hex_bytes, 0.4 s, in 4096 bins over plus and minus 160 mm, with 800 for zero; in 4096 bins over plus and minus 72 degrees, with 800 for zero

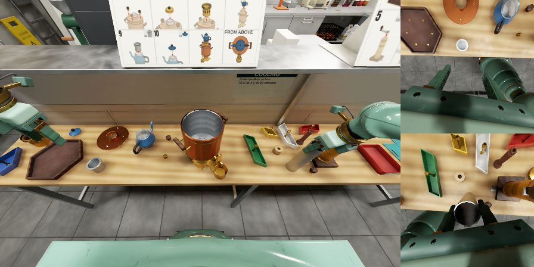R 432 435 272, -6 97 22, 96 0 27, 49. L -449 318 231, 0 100 0, 98 0 -20, 74. Base. Head 0 52. Camera 602, 0 78 62, 100 0 0

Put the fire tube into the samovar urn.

80B8027B4800800800A4A80080080080080080053B800800800800800
